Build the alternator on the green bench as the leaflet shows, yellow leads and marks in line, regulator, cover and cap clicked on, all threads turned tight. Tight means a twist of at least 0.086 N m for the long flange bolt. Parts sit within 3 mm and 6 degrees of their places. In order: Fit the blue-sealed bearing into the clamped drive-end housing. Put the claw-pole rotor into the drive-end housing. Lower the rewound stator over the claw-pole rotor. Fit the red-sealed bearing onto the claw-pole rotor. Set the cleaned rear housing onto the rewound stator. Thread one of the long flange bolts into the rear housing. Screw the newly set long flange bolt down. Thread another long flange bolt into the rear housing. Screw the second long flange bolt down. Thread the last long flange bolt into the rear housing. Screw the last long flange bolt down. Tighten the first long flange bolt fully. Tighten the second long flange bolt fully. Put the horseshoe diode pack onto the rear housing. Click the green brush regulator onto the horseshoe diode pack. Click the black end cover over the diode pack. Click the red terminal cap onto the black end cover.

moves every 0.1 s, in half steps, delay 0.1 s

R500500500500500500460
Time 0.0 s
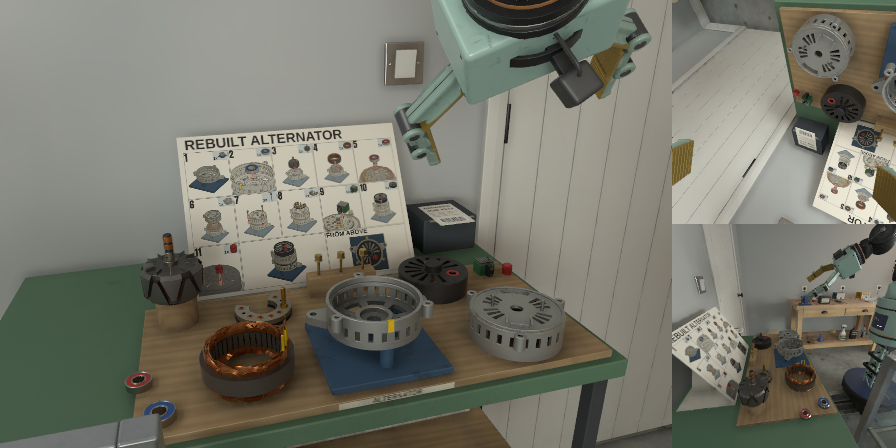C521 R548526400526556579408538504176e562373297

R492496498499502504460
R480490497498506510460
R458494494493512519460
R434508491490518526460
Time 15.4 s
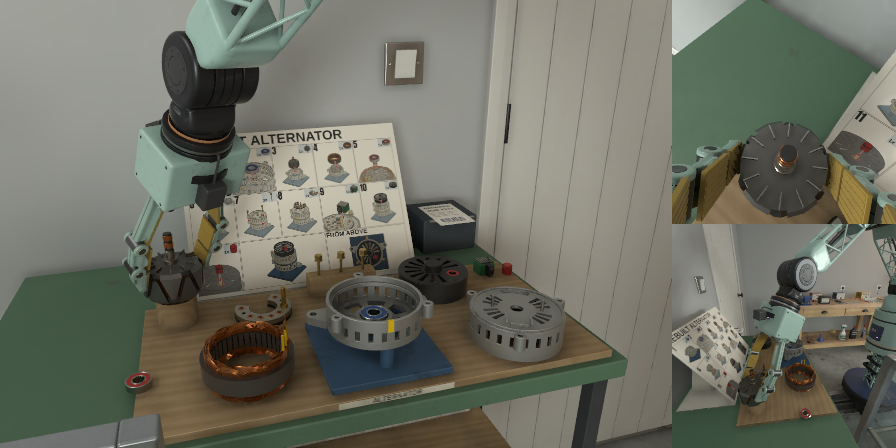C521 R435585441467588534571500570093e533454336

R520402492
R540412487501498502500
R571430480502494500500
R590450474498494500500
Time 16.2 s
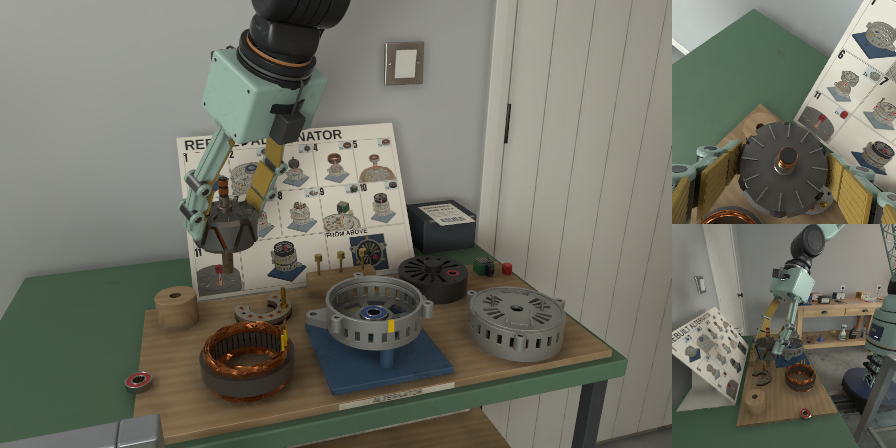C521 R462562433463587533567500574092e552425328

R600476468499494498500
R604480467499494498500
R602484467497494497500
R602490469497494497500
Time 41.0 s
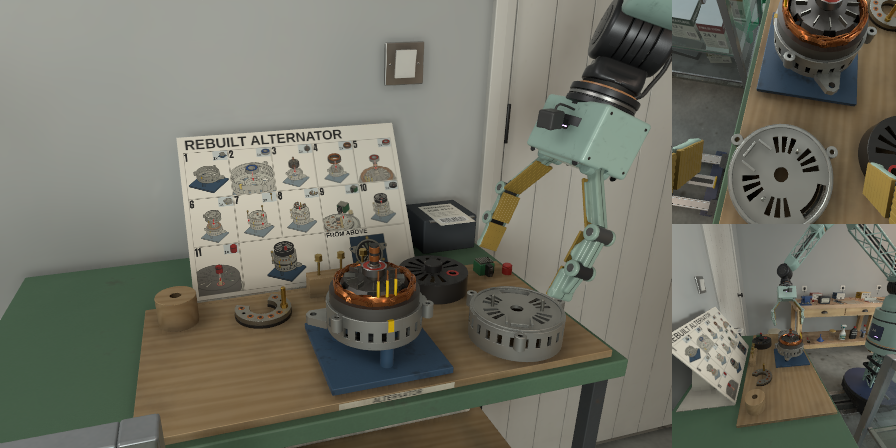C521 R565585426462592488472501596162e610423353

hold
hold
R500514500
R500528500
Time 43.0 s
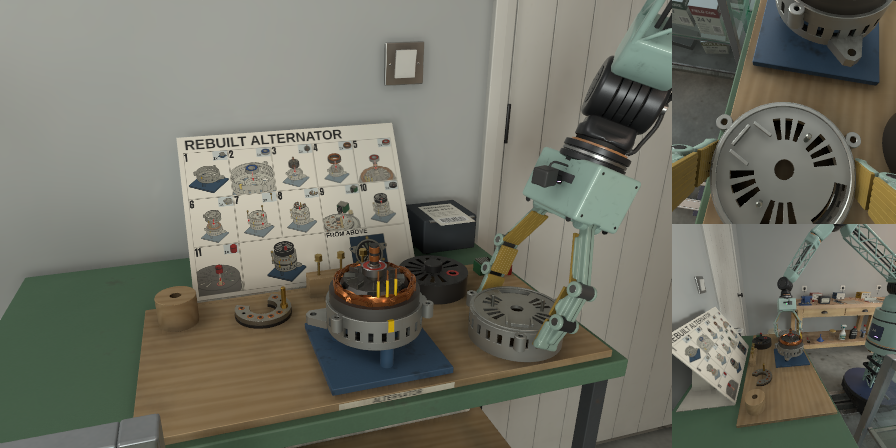C521 R565603426462592489472500596136e609434361

R500500500500500500490
R500500500500500500490
R500500500500500500490
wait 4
R500484500499504498500
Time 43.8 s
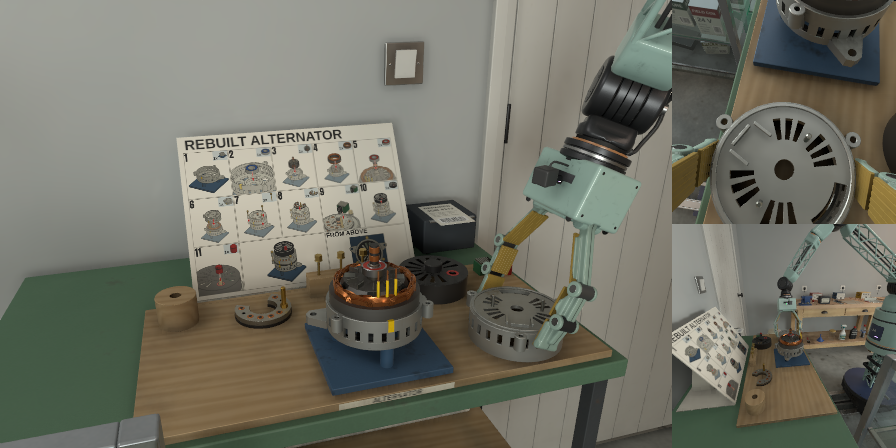C521 R565603426462592489472500596136e609434361

R500466500497512495500
R496446499495528488500
R492436500492542484500
R490434500490548481500
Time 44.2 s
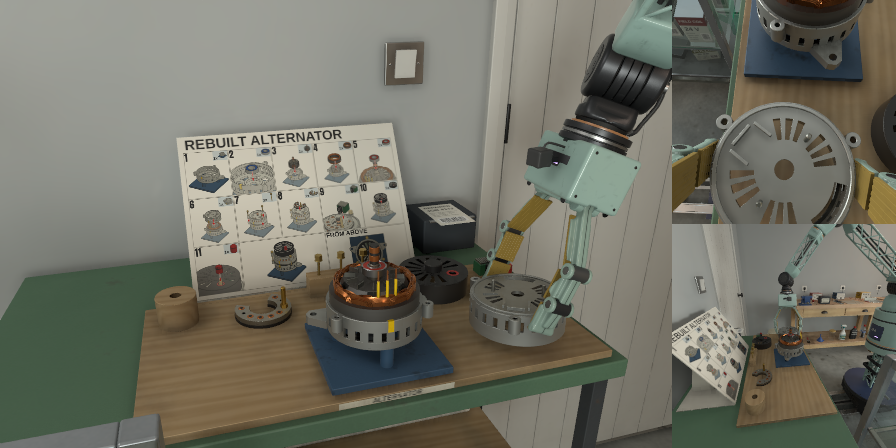C521 R564595426465593492488504599136e608429357

R484438498492548484500
R478442497493546484500
R476442496495546485500
R474446498495548485500
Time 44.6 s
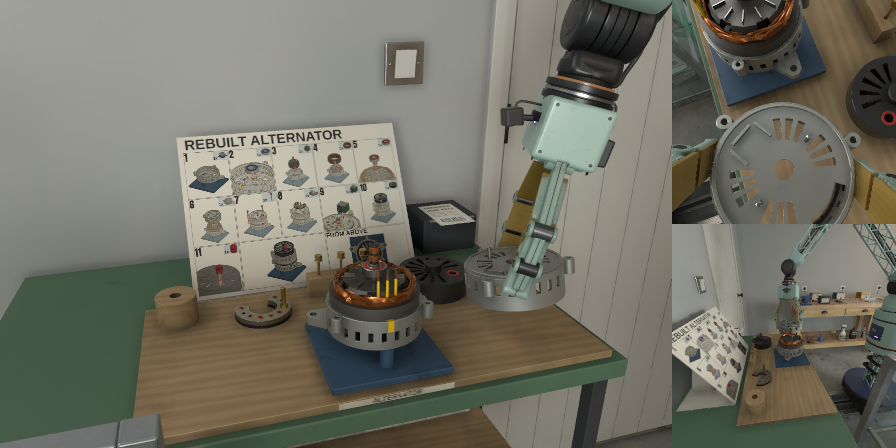C521 R561582426475597498526509596136e603418347

R470448495497548487500
R466450496499546487500
R464452496499546487500
R460454495500548490500
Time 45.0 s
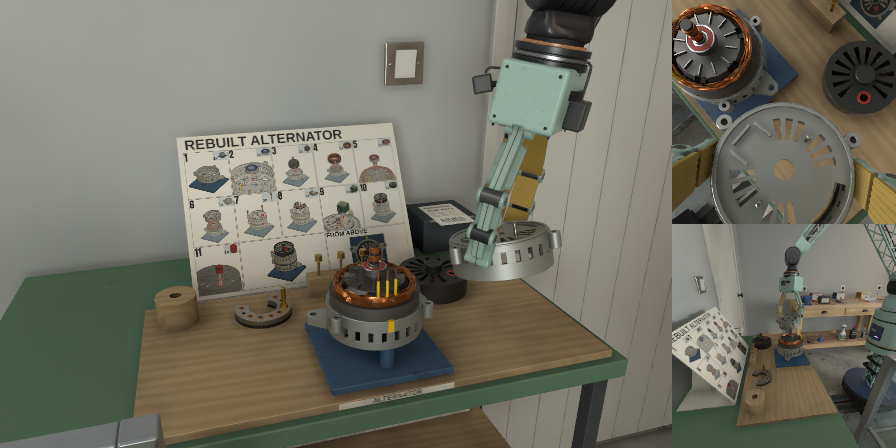C521 R554571425485599504560506580136e596411338

R458456494502550490500
R457456492502550490500
R454460493504548491500
R452466493506548491500
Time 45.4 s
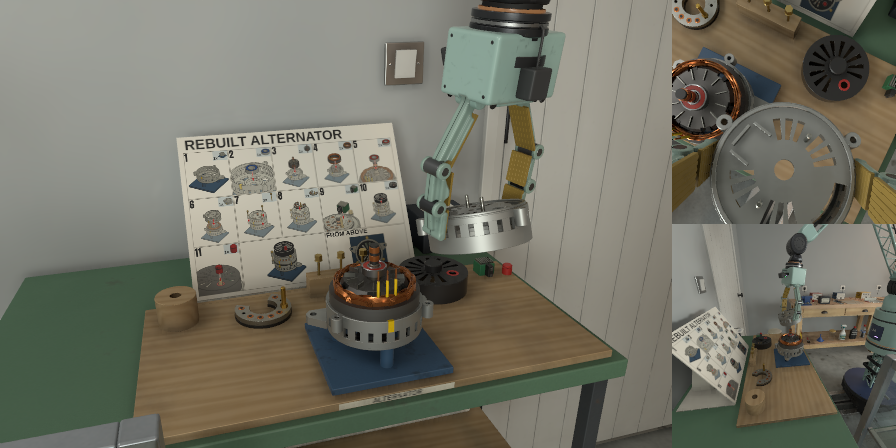C521 R545561424495599509586500550136e588407330

R450468492508550494500
R448470492508550494500
R445474491510550494500
R443480491512550495500
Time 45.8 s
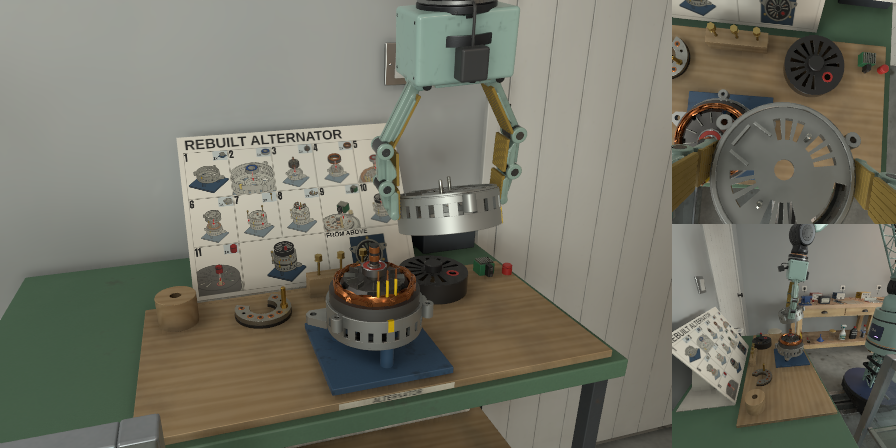C521 R534555422505599514599493514136e579406325

R442486492514550495500
R442500492513550497500
R441512490515550497500
R443520491517550498500
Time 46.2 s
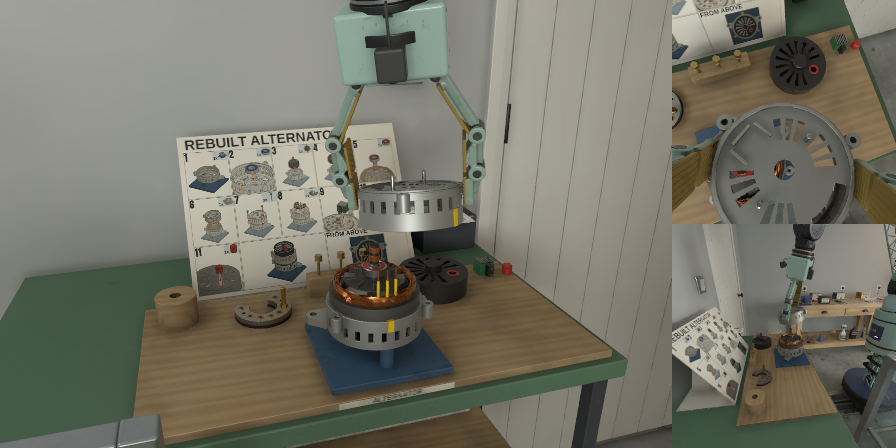C521 R521554420515597519596490474136e568409322

R455532491519550498500
R468548497521550499500
R482550498520542501500
R490540498516532502500
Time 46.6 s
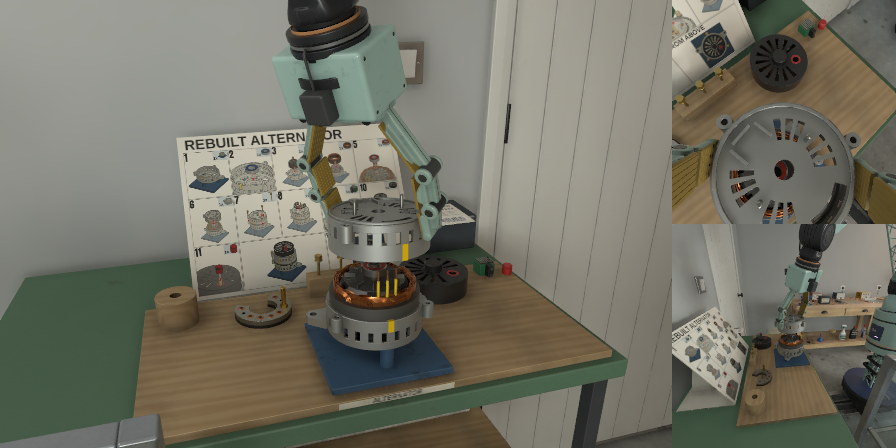C521 R512562419526593525578495438136e555417322

R499524496510518502500
R500508498504506501500
hold
hold
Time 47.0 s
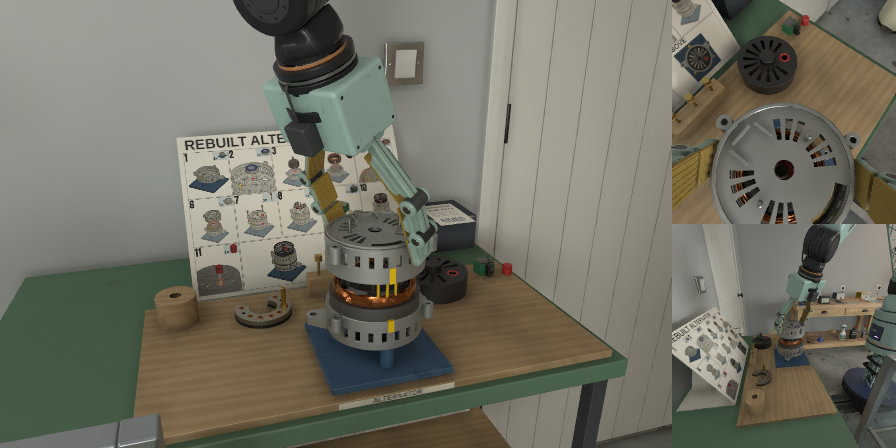C521 R512567419528592528570500429136e550421322

R500510500498500500500
R500524500
R500534502
R500536500
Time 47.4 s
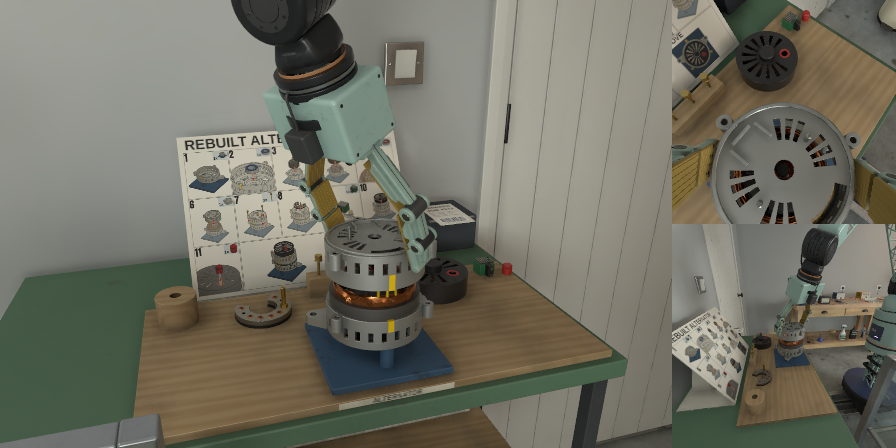C521 R512571419529592527570499429136e550422324

R498530500
R500524498
R500518498
R500514500
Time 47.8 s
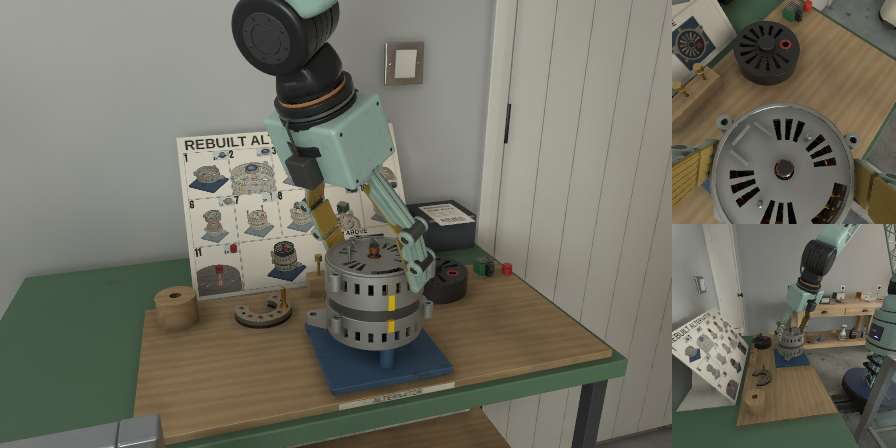C521 R512577419529592527570499429136e548426326

R500506500
hold
hold
hold
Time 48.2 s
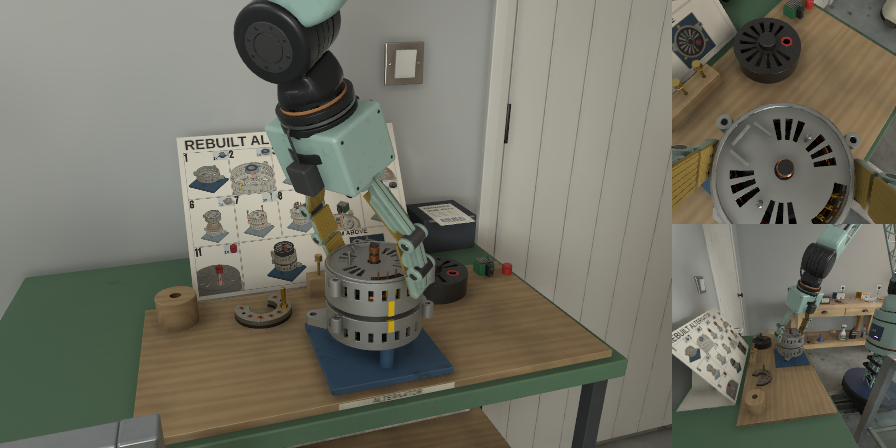C521 R512579419528592527570500429136e547427326

R500502500498500500519
hold
hold
R500502500500500500500
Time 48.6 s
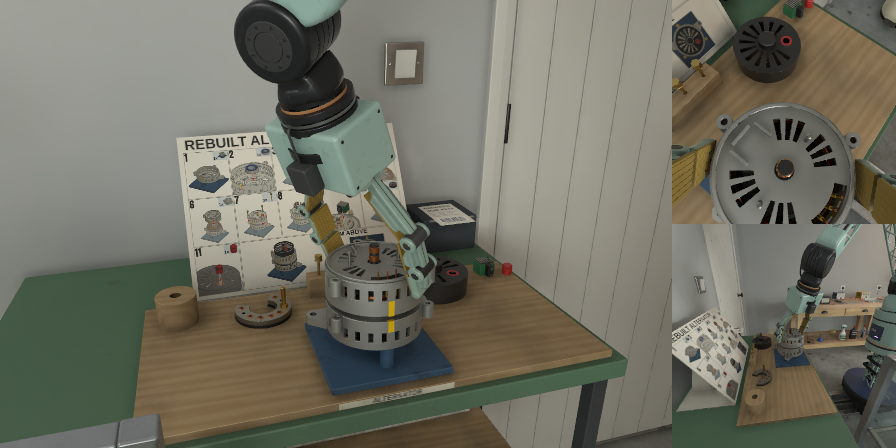C521 R512579419528592527570499429148e547427327

R500500500
hold
R500496500
R500484500
R500468500498496500500
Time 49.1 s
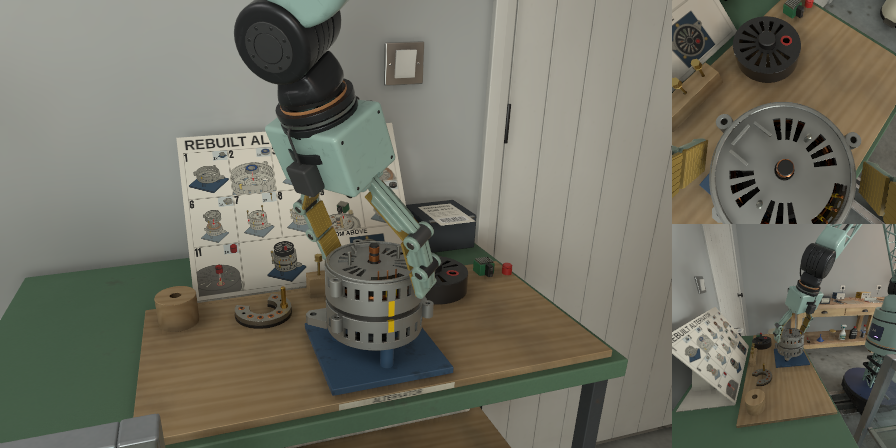C521 R512579419528592527570499429155e547427327

R496450507492482498500
R492442517484466496500
R486454532479454495500
R480478542479446495500
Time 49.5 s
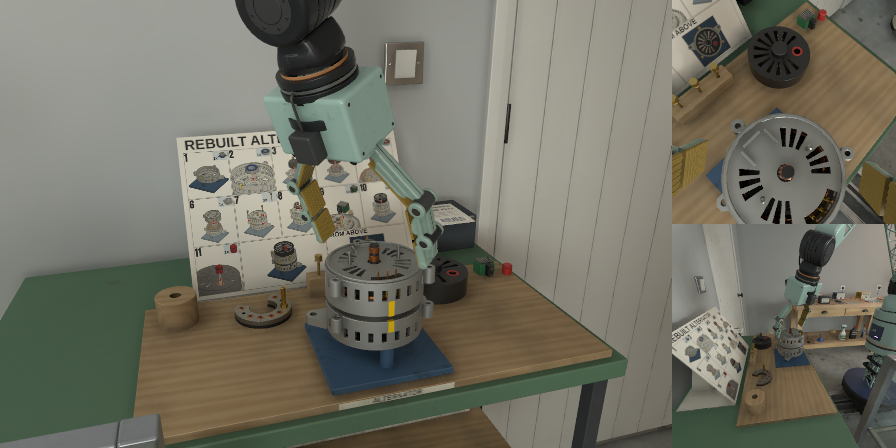C521 R511569421526593526580494440155e551422325

R476494550479444495500
R475498552479444495500
R477506554480442497500
R475512554482440500500
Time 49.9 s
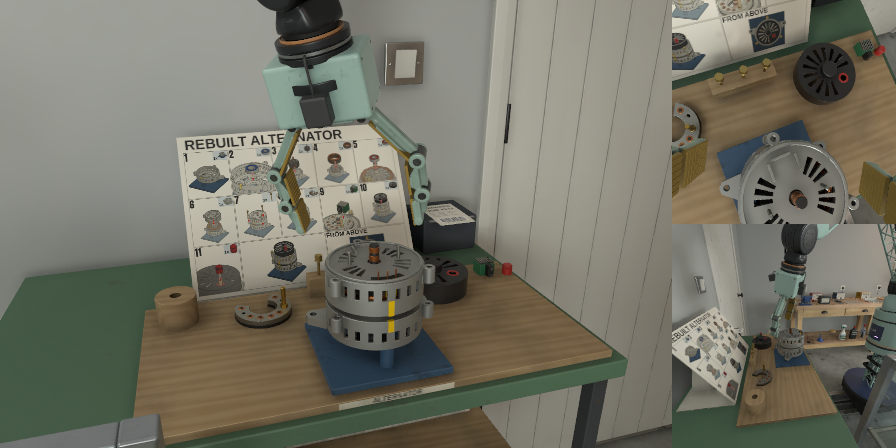C521 R506565431521596519596483480155e552429332

R475514554484440500500
R475516556483440502500
R473522553485438503500
R475524554486436505500
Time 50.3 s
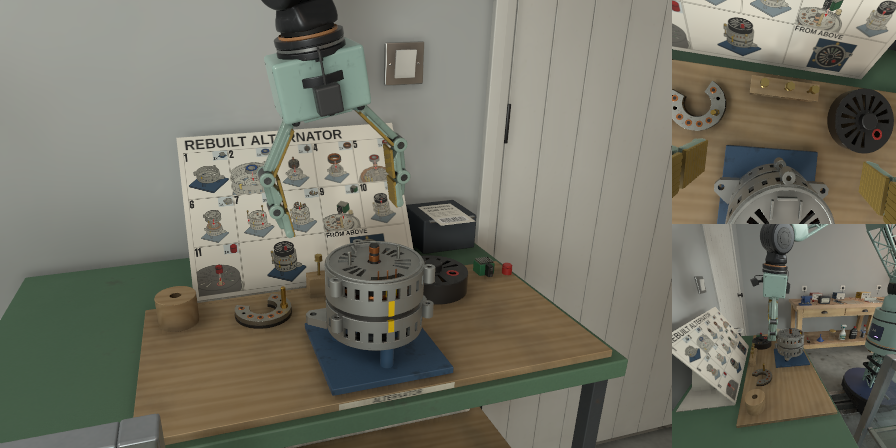C521 R501567443515598512594482528155e551441342

R475526554486436505500
R475530556488434507500
R475534554488434507500
R478538548490438508500
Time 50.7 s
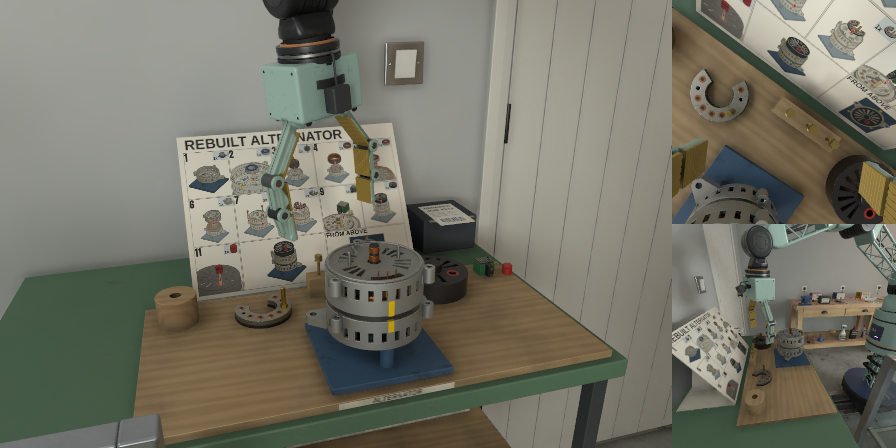C521 R495572454508600506569491572155e550459353

R480542541492444508500
R486536525496456509500
R492530515498468508500
R498516508501484504500
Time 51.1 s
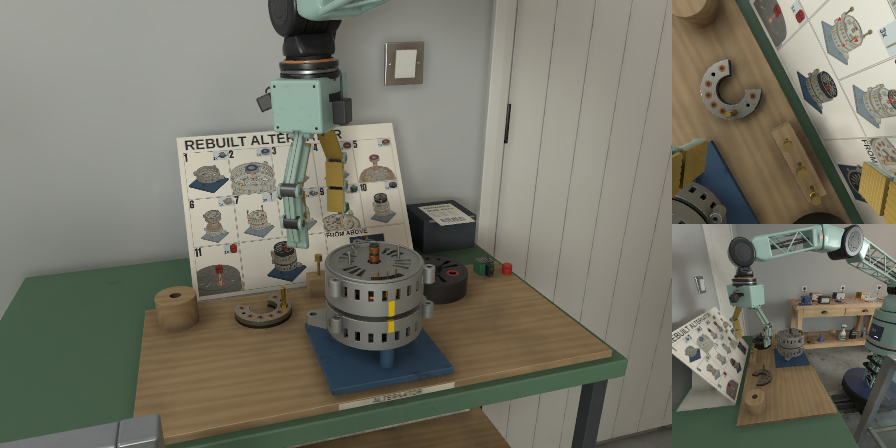C521 R491580462502600500533500594155e550480362

hold
hold
hold
R498512500500502500460
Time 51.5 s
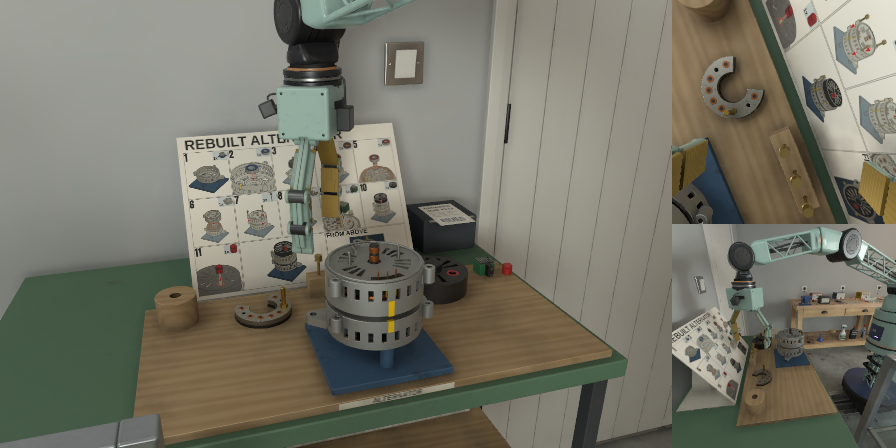C521 R491582463500600500526500597155e551481363

R498522501500502500460
R498528501500502500460
R500526502500500500460
R500524500500500500460
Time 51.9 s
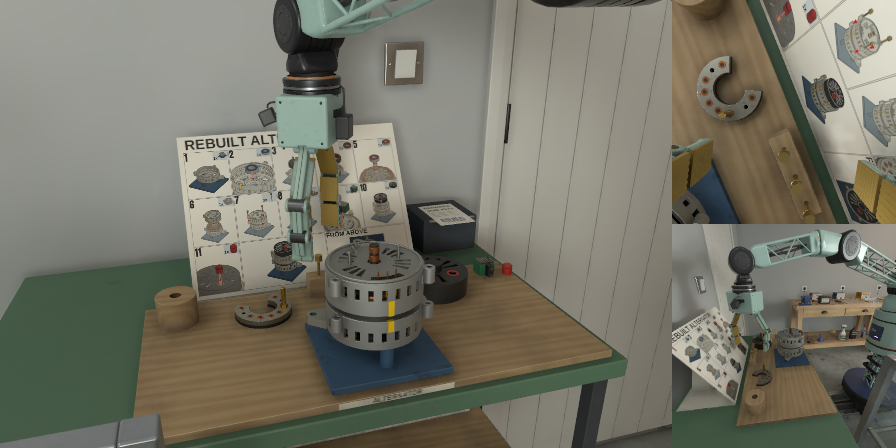C521 R491586464500600500527500596140e550483363

R500522500500500500460
R500512500502500500460
R500504500502500500460
R500500500500500500460
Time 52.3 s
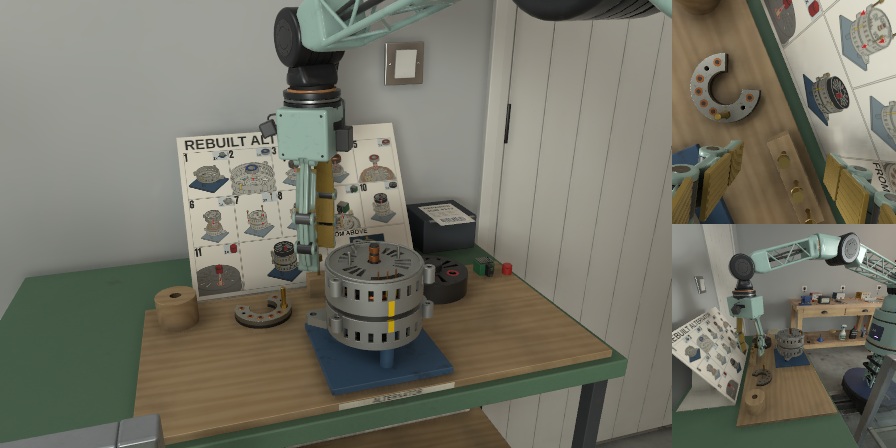C521 R491590464500600500527500596082e550485364

R500500500500500500460
R500500500500500500473
hold
hold
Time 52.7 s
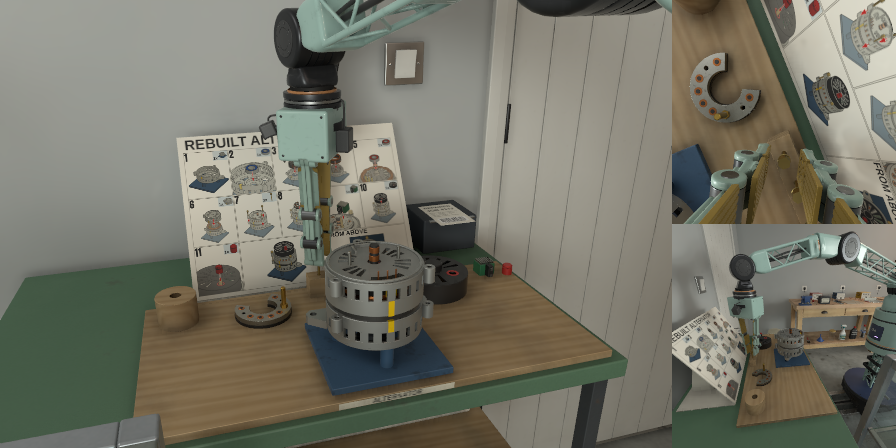C521 R491590463500600500527500596026e550484364

hold
hold
R500500500500500500474
hold
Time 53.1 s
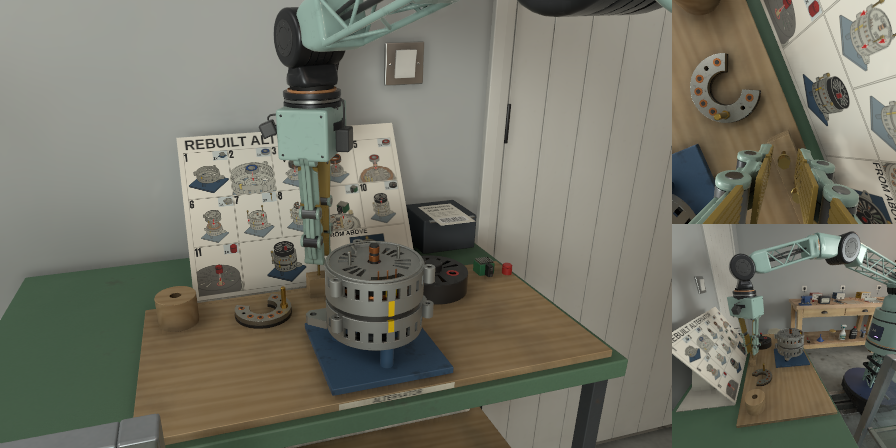C521 R491590464500600500527500596023e550484364

hold
hold
hold
hold
R500484500
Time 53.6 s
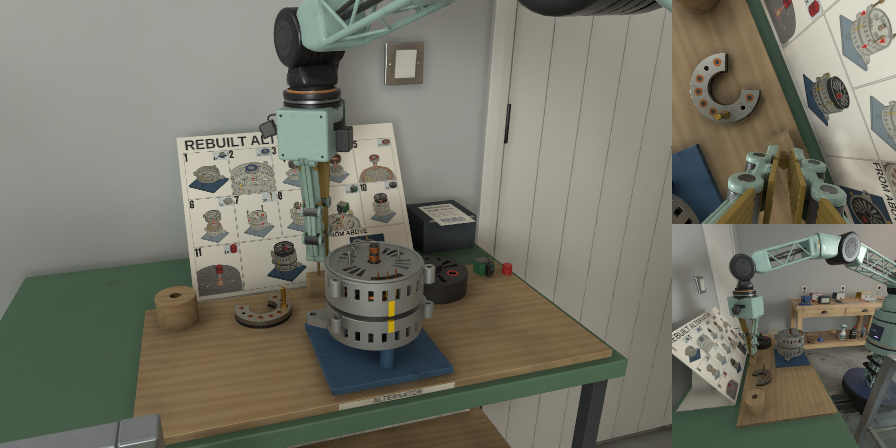C521 R491590464500600500527500596010e550484364

R500464500
R500444500500492500500
R500438498500478500500
R506438491498454500500
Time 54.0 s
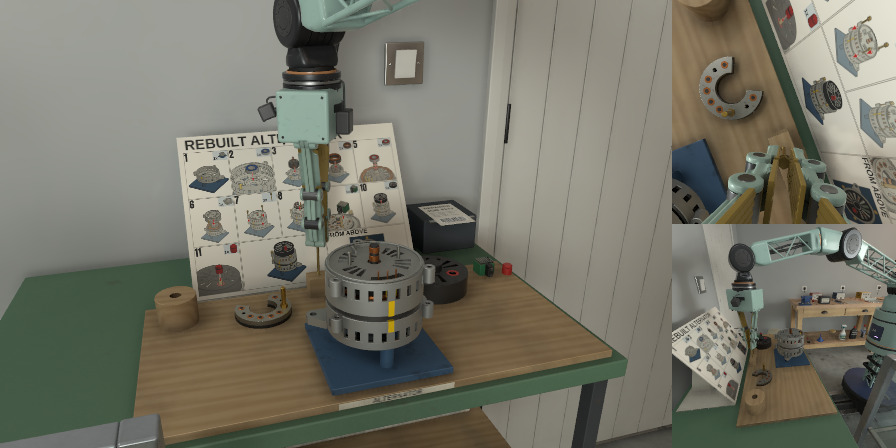C521 R491581464500600501522499598010e551481363

R510442484498432500500
R514444477498422500500
R517446471498420500500
R520450468498420500500
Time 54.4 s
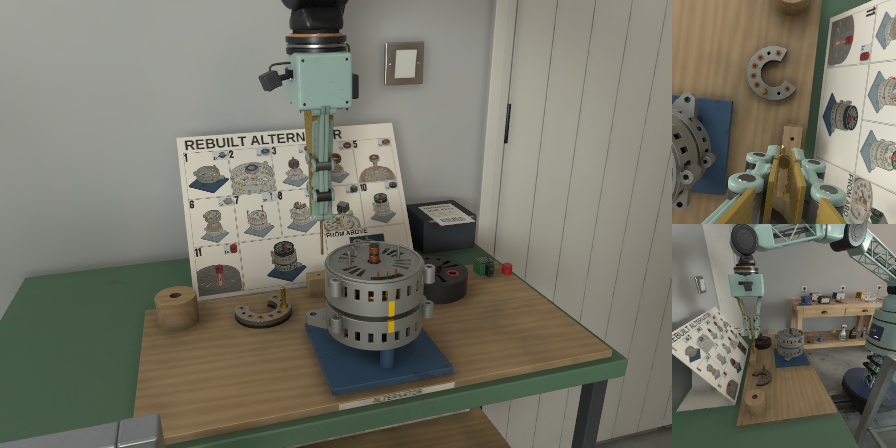C521 R493569460500600501470499596010e553469360

R521452464499420498500
R523452462499420498500
R524456458499420498500
R526460459498420500500
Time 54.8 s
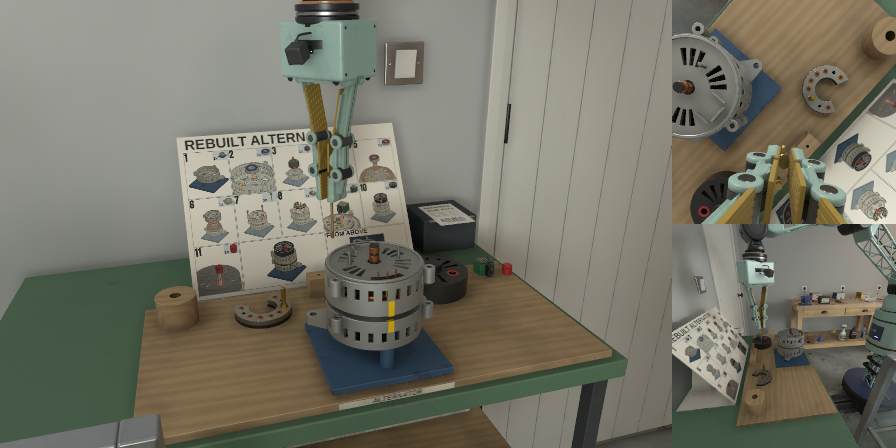C521 R498558452500600501420499560010e557452353

R527462457498420500500
R527466457498420500500
R527478455497426497500
R524488458497434497500
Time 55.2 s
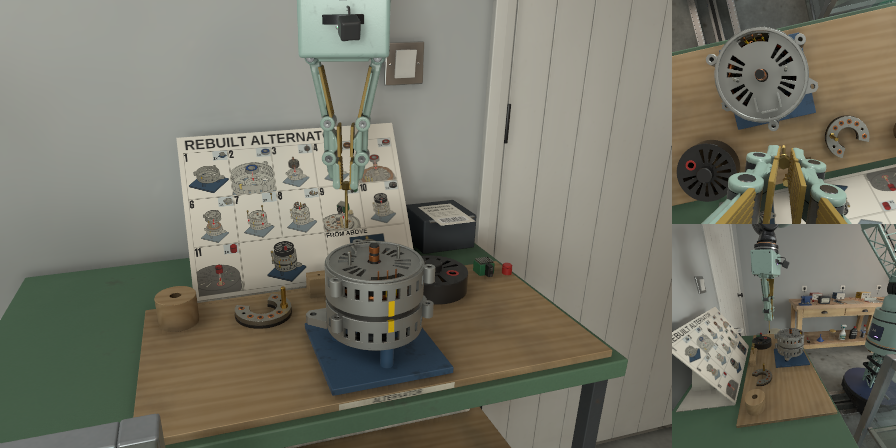C521 R504551442499600501400499503010e562435345

R517504471496448499500
R510512484498464500500
R503514497498482500500
hold
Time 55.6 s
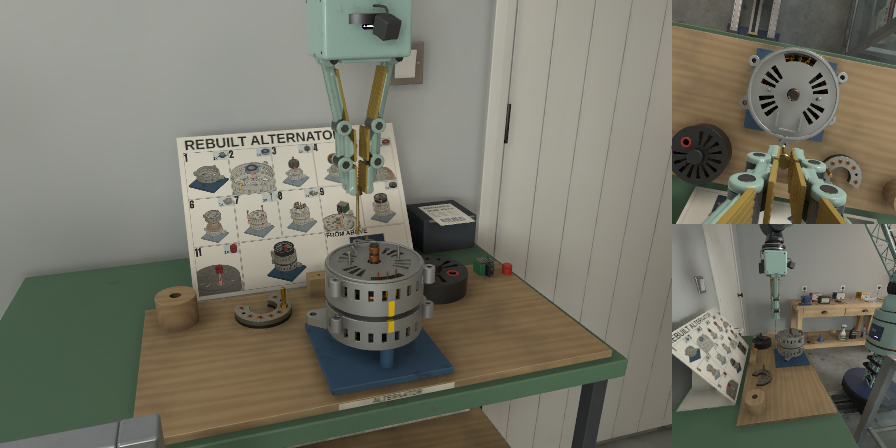C521 R507552436500600500405500468010e564428340

hold
hold
R500512500
R500526500
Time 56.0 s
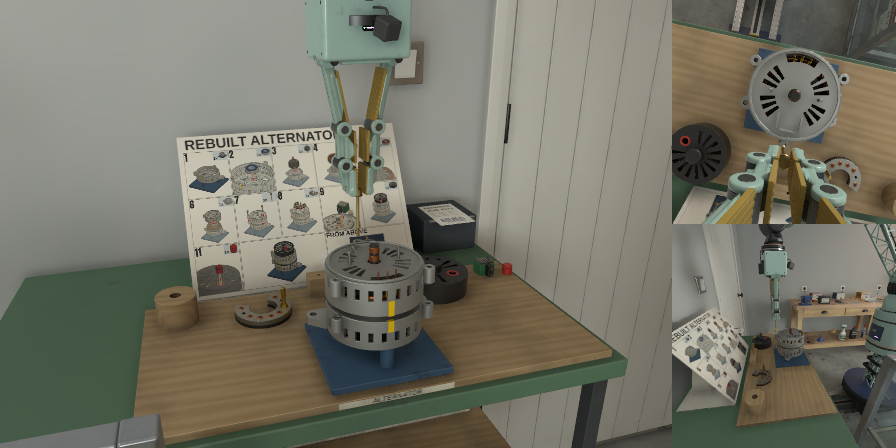C521 R507552437500600500405500468010e564429341

R500538500
R500540500
R500540500502500500500
R500540500
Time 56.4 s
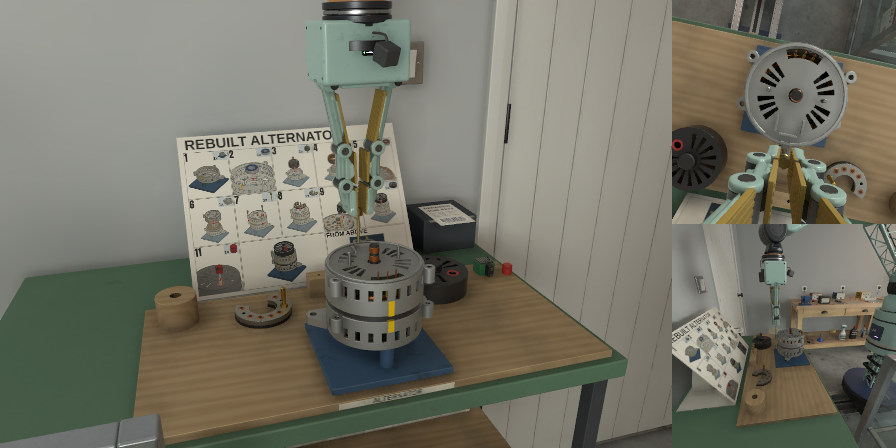C521 R507561437500600500405500468010e563432343

R500534498
R500528500
R500520500
R500518500
